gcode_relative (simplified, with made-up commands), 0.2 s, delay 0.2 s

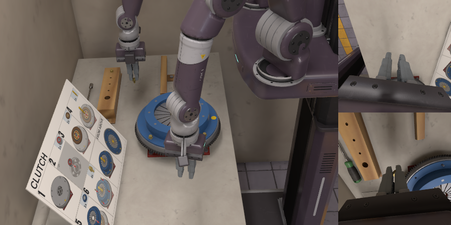R 474 -142 141, 0 0 -100, -100 1 0, 9. L 305 320 156, 0 0 -100, 97 -24 0, 18. Base. Camera 298 1097 1023, 4 -76 -65, -100 0 -6

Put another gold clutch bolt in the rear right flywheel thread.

T1 G91 G1 X-15.5 Y18.3 Z-12.0 A-0.5 B0.1 C4.0 S0.0
T2 G91 G1 X-0.1 Y0.3 Z-0.1
